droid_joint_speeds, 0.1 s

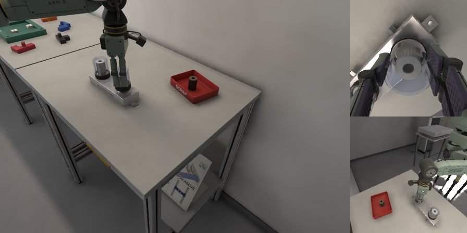R joints -80 110 88 85 -109 -93 -161, 682 323 939, 0 0 -100, -42 -91 0, 50. Torso joints 613. Base. Camera 534 -311 1326, 37 65 -66, 89 -46 5

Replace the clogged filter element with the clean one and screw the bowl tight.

[0.00, -0.01, 0.01, 0.01, 0.01, 0.01, 0.00, 0.63, -0.001, 0.000, 0.000, 0.00]
